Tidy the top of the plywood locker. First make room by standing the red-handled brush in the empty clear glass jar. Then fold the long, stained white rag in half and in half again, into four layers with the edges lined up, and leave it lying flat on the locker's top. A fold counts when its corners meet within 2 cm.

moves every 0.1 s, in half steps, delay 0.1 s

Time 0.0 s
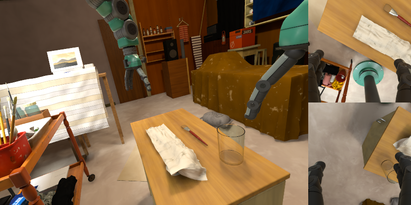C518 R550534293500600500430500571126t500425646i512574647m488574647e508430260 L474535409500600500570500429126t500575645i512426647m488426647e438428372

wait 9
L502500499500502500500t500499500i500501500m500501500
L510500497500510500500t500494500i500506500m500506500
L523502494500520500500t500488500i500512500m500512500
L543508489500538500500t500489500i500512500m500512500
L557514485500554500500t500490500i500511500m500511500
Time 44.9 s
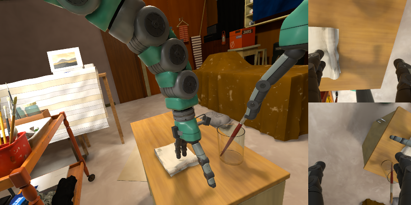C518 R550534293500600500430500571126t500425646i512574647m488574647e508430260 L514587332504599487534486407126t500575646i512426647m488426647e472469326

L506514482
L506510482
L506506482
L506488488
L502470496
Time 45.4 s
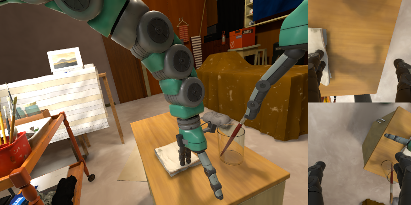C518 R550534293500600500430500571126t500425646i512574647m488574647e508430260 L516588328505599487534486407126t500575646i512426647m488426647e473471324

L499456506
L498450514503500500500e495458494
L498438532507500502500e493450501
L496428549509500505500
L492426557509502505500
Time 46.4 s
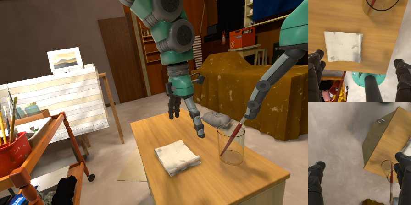C518 R550534293500600500430500571126t500425646i512574647m488574647e508430260 L513553350500600501535501406126t500575646i512426647m488426647e466447327

L497454535507500502500
L496472521504500502500
L497488510
L500496503
hold
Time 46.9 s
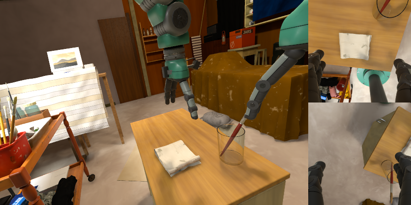C518 R550534293500600500430500571126t500425646i512574647m488574647e508430260 L512546355499600505534505406126t500575646i512426647m488426647e464444329

L500500500
hold
hold
hold
hold
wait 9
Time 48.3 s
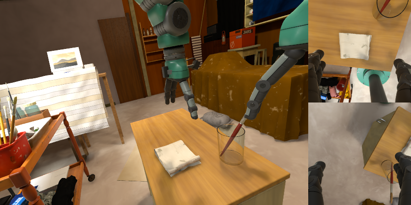C518 R550534293500600500430500571126t500425646i512574647m488574647e508430260 L512546355499600505534505406126t500575646i512426647m488426647e464444329

done
